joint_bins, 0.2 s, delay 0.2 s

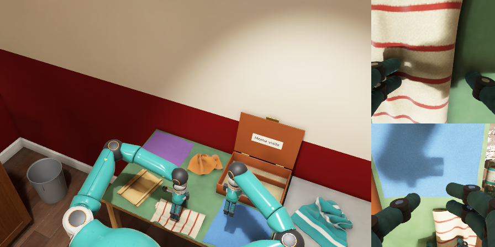R joints 134 86 -79 113 111 -96 -122, 469 -241 153, 1 0 -100, -100 0 -1, 29, tips 0 -24 145, 12 23 147, -12 23 147. L joints 132 43 -88 106 -80 79 91, 447 -12 26, 1 0 -100, 100 2 1, 75, tips 0 47 145, 12 -46 147, -12 -46 146. Torso joints 298. Base. Camera -341 -406 1336, 68 32 -66, 43 -90 0

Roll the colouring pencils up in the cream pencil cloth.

128 128 128 128 128 128 128 60 128 128 128 128 128 128 128 128 128 127 128 127 127 127 127 127 153 128 128 128 128 128 128 128 128 128 128 128 128 128
